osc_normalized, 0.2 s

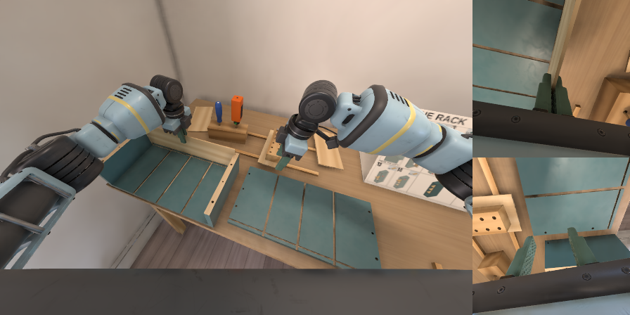R 500 -139 177, 4 17 -98, -98 22 0, 50. L 650 211 122, 1 0 -100, 94 -35 0, 3. Base. Head 0 50. Camera 184 0 563, 64 0 -77, 0 -100 0

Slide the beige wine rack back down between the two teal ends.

[0.000, 0.000, 0.000, 0.000, 0.000, 0.000, 0.09, -0.001, -0.001, -0.073, 0.000, 0.000, 0.000, 0.99, 0.000, 0.000, 0.000, 0.000, 0.000]
